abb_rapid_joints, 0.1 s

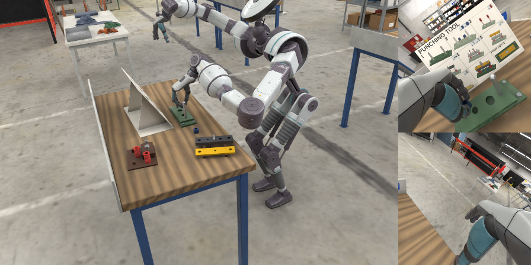R joints 170 75 -115 116 -107 115 -82, 592 -517 333, 1 1 -100, 32 -95 -1, 119, tips 21 -14 152, 30 130 154, 6 130 155. L joints 99 37 -65 126 46 -100 71, 656 35 104, 0 0 -100, -100 5 0, 12, tips 22 -43 153, 34 -75 155, 8 -74 154. Torso joints 396. Base. Camera 1108 1621 894, -27 -81 -52, -93 36 -8
T_ROB_R: MoveAbsJ [169.7,75.3,-114.6,115.6,-106.7,115.1,-81.6], vmax, fine, tool0;
T_ROB_R: g_MoveTo 119.0;
T_ROB_R: Set_thumb [21.3,-13.6,151.9];
T_ROB_R: Set_index [29.9,129.6,153.6];
T_ROB_R: Set_middle [5.8,130.3,154.5];
T_ROB_L: MoveAbsJ [99.2,36.9,-65.0,125.6,45.8,-100.2,71.3], vmax, fine, tool0;
T_ROB_L: g_MoveTo 11.5;
T_ROB_L: Set_thumb [21.7,-42.6,153.0];
T_ROB_L: Set_index [33.6,-75.4,154.6];
T_ROB_L: Set_middle [8.5,-73.6,153.8];
Set_torso [395.7];
Set_base [0.0,0.0,0.0];

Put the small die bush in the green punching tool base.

T_ROB_R: Set_thumb [21.2,-13.5,151.9];
T_ROB_R: Set_index [30.0,129.5,153.6];
T_ROB_R: Set_middle [5.7,130.2,154.5];
T_ROB_L: MoveAbsJ [97.3,36.9,-66.8,125.6,42.4,-99.6,73.7], vmax, fine, tool0;
T_ROB_L: g_MoveTo 0.5;
T_ROB_L: Set_thumb [23.6,-55.4,149.1];
T_ROB_L: Set_index [32.0,-67.2,152.0];
T_ROB_L: Set_middle [8.6,-69.8,151.8];
Set_base [-0.1,0.1,0.0];
